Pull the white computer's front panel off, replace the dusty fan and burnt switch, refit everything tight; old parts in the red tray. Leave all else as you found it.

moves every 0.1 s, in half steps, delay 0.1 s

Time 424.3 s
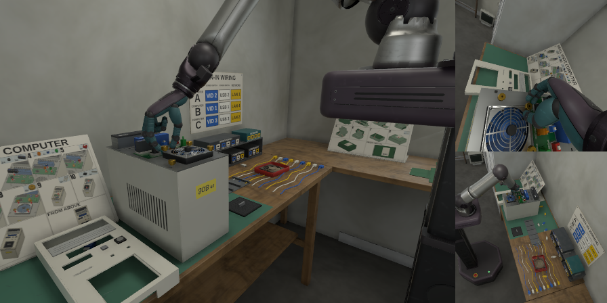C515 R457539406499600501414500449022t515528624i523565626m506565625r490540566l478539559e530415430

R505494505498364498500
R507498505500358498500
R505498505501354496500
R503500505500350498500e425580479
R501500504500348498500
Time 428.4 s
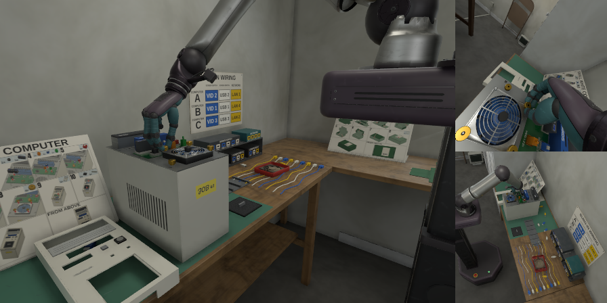C515 R457540407500600500420500441008t514535624i524559625m506556623r490541558l479541552e531418435

R507498497500648500500t504514495m500501500r500501499
R505498497502652500500r500501499
R503498496502656500500
R503498496502658500500t505515495r500501499
R501498496504660501500t505515495
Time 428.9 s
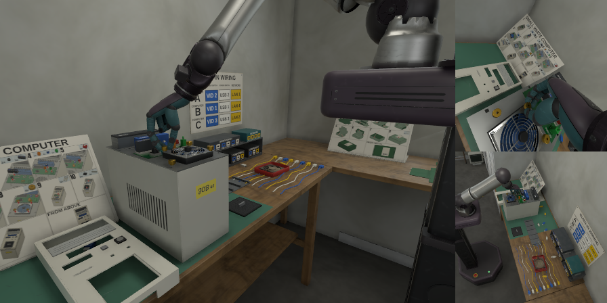C515 R457540407501600499407501538009t514534624i523559625m506556623r490542556l478542551e528422436

R501496496504660501500
R501496496504660499500t506515495
R500496498502660498500e422566444
R500496498502660498500m500499500
R500498500502660498500t507516495
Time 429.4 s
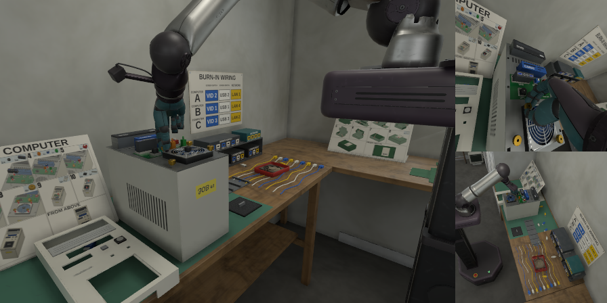C515 R457540407499600499490501599009t515534624i523558625m506558624r490543556l478542551e512432423

R502498500502660498500t504515495m500497499
R502498500502660498500
R502498500500660498500
R504498501500660498500
R504498503500660500500e499566540
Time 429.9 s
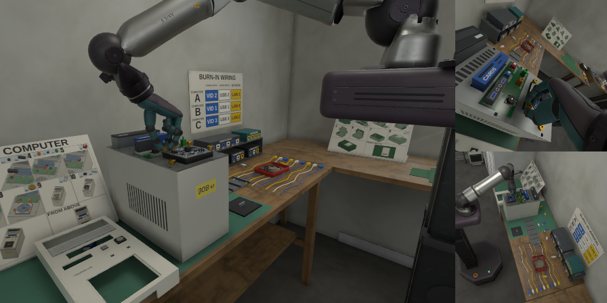C515 R457540407499600500583501556008t516536624i523559625m506559625r490543556l478542551e505446421

R504498503500660500500
R504498503498658500500
R506498503498644500500t502513496e539528580
R506498501498624498500e550530586
R504496501498586498500
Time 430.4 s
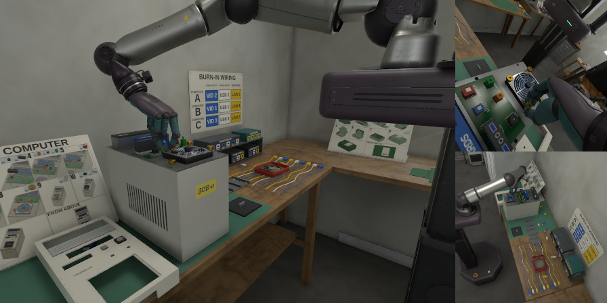C515 R457540407499600501590501456008t516536624i524559625m506559624r490543556l478542551e510453435

R504498499498550500500
R504498499
hold
hold
hold
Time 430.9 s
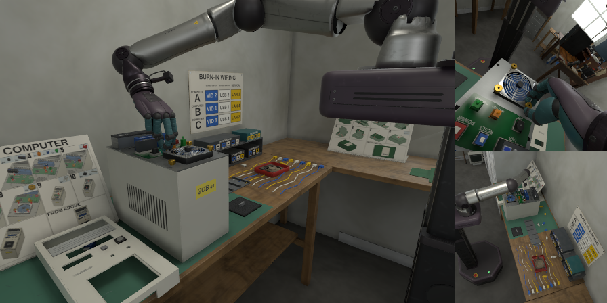C515 R457540407500600500573500432008t516536624i524559625m506559625r490543556l478542551e514455440

R504498499500500500500t501510497i499496499
R504498499500496500500t500504499i500499500m500499500
R504496499500470500500t500499500i500501500m500501500
R504496499500438500500t500497500i500503500m500503500
R502496498500402500500t500496500i500505500m500505500
R502494498500376500500i500504500
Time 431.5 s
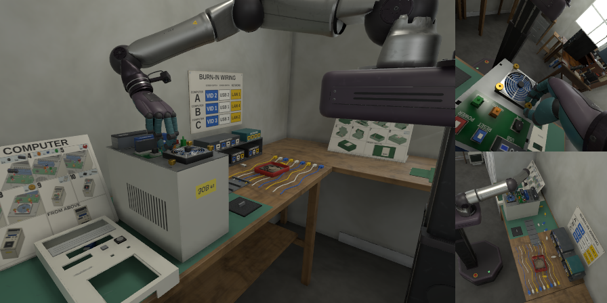C515 R457540407500600500584500446013t516533624i524561625m506561625r490543556l478542551e510455435

R502492498500360500500i500502500
R502490500502350500500t500498500r500499502l500499501
R502490500502348500500i500501500m500501500r500497503l500498504
R504492501502346498500r500498506l500499503
R504494501502346498500t499499500r500499504l501499505
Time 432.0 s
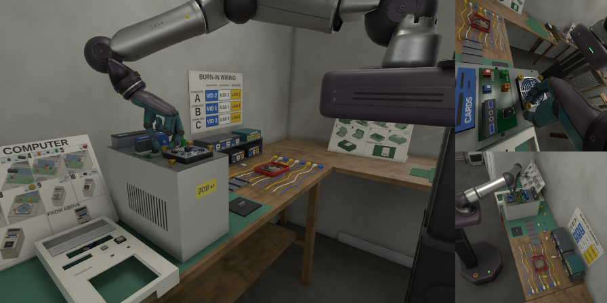C515 R457539407499600499593501538020t516530624i524564625m506564625r490541558l478540553e506449426

R504496501502344498500
R504496499502346500500r500500502l500500503
R504496499500346500500t500499500r500500502l500500502e544436528
R504498499500346500500r500500502l500500502
R504498499500346500500r500500502
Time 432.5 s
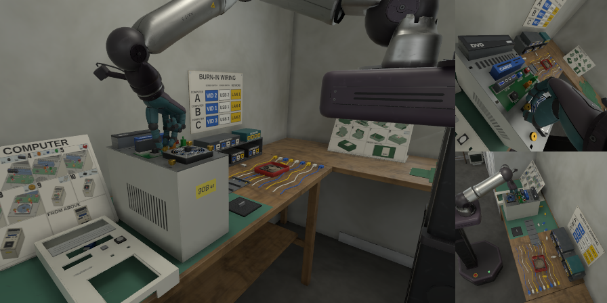C515 R457539407500600500514500599021t515529624i524565625m506565625r490540563l478540558e513436428

R504498499500346500500r500500502e575446558
R507498497500346500500r500500502
R509498497500346500500
R508498499500346500500e596468569
R508498499500350500500e587474558
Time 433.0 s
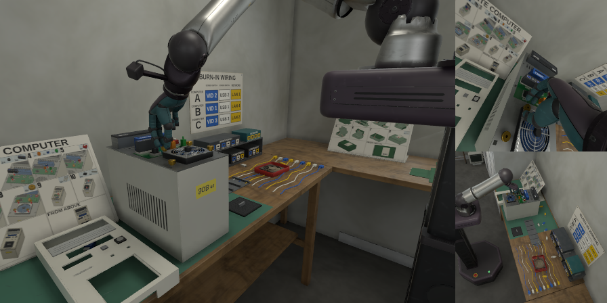C515 R457539407501600500421501561022t515528624i524565625m506565625r490540566l478540559e528427440

R506500501498356502500e564466527
R506500501498364502500
R502498502497372504500
R498492502497376504500
R495488503497374504500
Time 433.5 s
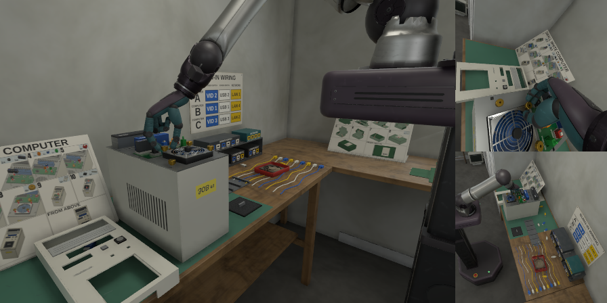C515 R458540406501600501404501471022t515528624i524565625m506565625r490540566l478540559e532417434

R499488506498370500500
R503494507498364498500
R505498507501358496500e434558482
R505500505500352498500
R504498503500350498500
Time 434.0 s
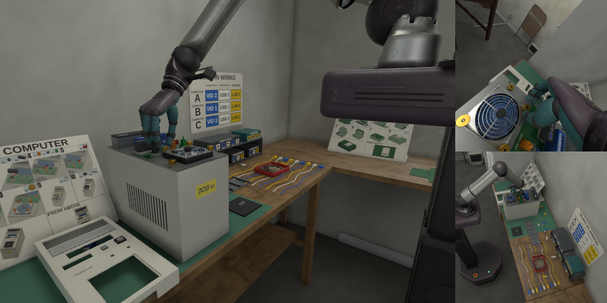C515 R457539407499600500465500406022t515528624i524565625m506565625r490540566l478540559e521422427

R501498504500348498500e423584466
R499500504500348498500
R500502502500348498500
R500504500502348498500
R500504500502352498500
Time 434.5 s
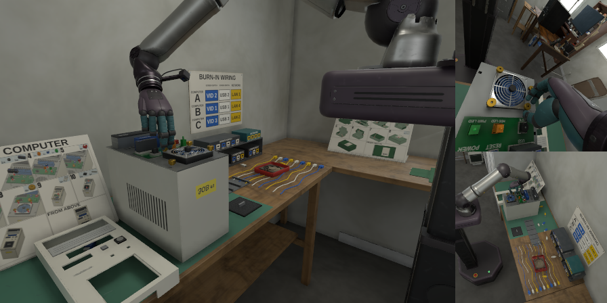C515 R458539407499600500563500422022t515528624i524565625m506565625r490540566l478540559e507436419

R498504498502370498500
R498504498500390498500e475526459
R498502498500424498500e488520486
R498502498500456500500
hold
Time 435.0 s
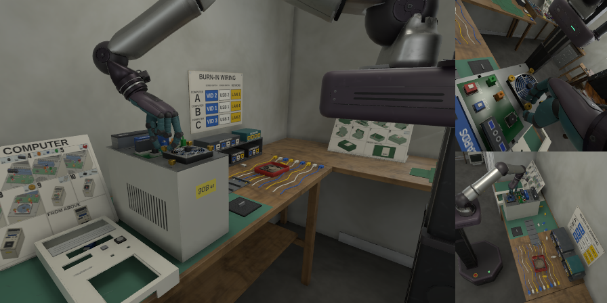C515 R457540407500600499599500489022t515528624i524565625m506565625r490540566l478540559e503441412

hold
R502498498502498500500
hold
hold
Rt500502500i500499500m500499500
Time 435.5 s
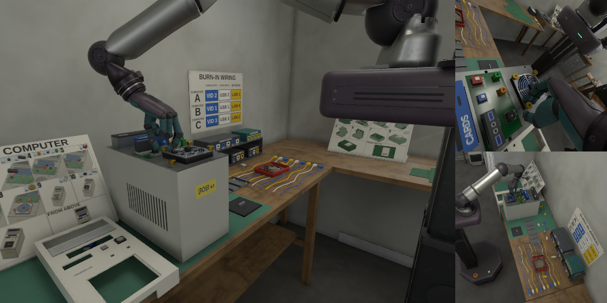C515 R457540407500600500600500494022t515528624i524565625m506565625r490540566l478540559e503441412

Rt500505500i500496500m500496500
hold
Rt500504500i500496500m500496500
Rt500504500i500496500m500496500
R504498501500504500500t500504500i500496500m500496500
R504498501500530500500t500504500i500501500m500501500
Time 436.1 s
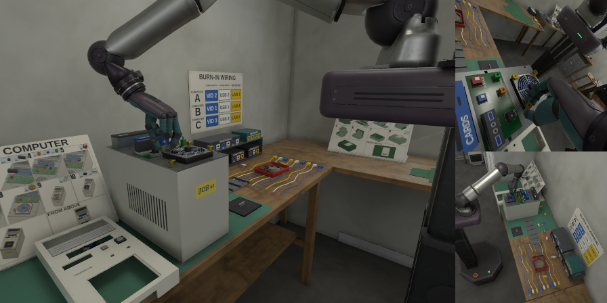C515 R457540407500600500600500494011t515534624i524560625m506560625r490540566l478540559e503441412

R502498500500564500500t500504498i499498499m500499499
R504500503500602502500t501509496i499495498m500496498r500500497l501500498
R504500501498630502500t502513495i499492497m500493497
R504498501498648502500r500500497l501500497
R504496501498656500500r500500497
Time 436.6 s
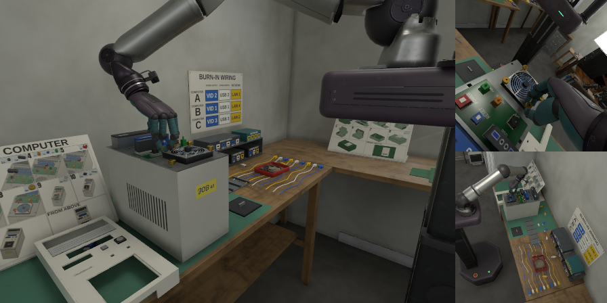C515 R457540407500600501582501443008t515536624i524559625m506559624r490540563l479540557e507440421

R504496501498660500500i498494498r500500497l500500498
R504496501498660500500r500500497l500500498
R504496501498662502500
R504496499498660502500t502513496m499496499r500501497l500501498
R504496501500656502500
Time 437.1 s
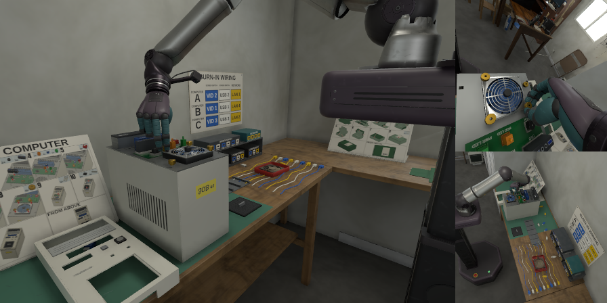C515 R457540407500600500489500401009t515535624i524559625m507557624r490540560l479540554e522426433

R504498499500652502500e561438509
R502498498500648502500r499501498l500501498
R504498501500644500500
R506498501500646498500i499496499m500499499e532506536
R504498501502650498500r500501499
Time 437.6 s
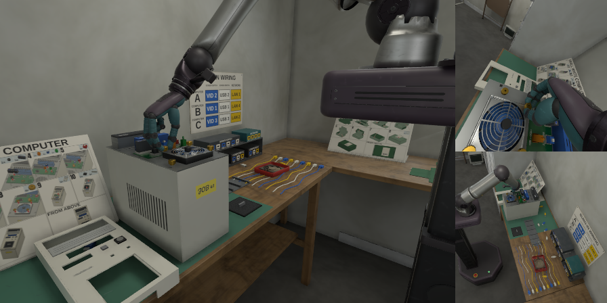C515 R457540407500600499409500458009t515534624i523558624m506556624r490541557l478542552e533418437

R504498499502656500500
R502496498504658503500
R500498498504658503500
R500498498504658501500
R500498500504660501500e412548432
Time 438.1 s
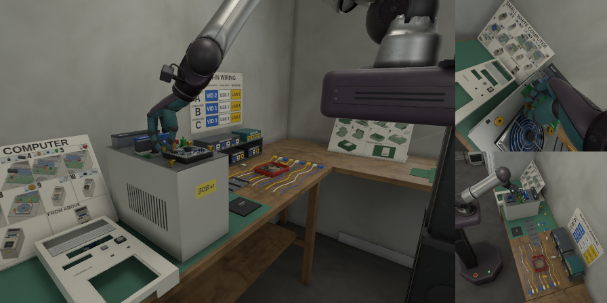C515 R457540407500600499419501558009t515535624i523559625m506557624r490542556l478542551e524424432

R500496500502660500500
R500496500502660498500
R500496500502660498500
R500498500502660498500
R500498500502660498500
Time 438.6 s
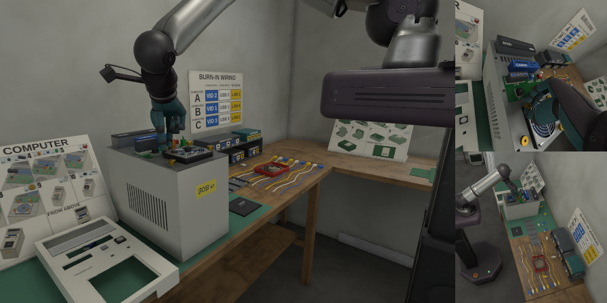C515 R457540407500600499514501599009t515534624i523558625m506557624r490542556l478542551e510435422

R502498500500658498500
R502498500500658500500
R502498500500658500500
R502498502500660500500
R502498502500660500500t501514495r500501500e514554557
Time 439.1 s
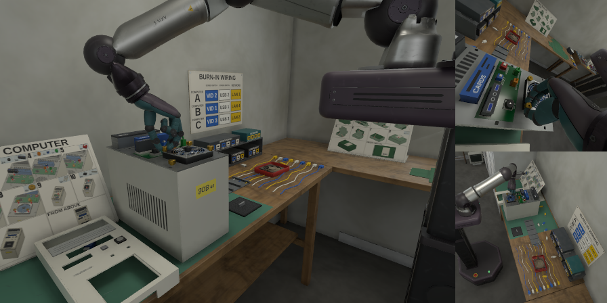C515 R457540407499600500594500534009t515535624i523559625m506557624r490542556l478542551e505448423

R502498502500656500500
R502498502498642500500e542536584
R502498500498620500500e550538588
R502498500498582500500
hold
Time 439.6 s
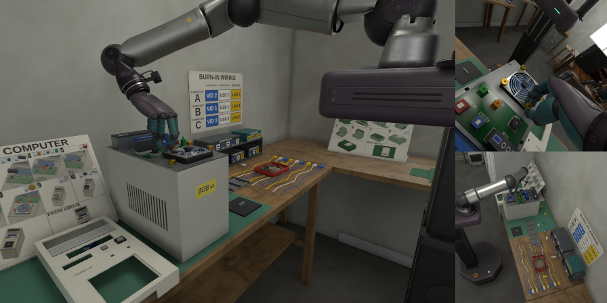C515 R457540407501600501582500443009t514535624i523558625m506558624r490543556l478542551e512455438

R502498500500520502500
hold
hold
Rt504515495
R504498501500500500500
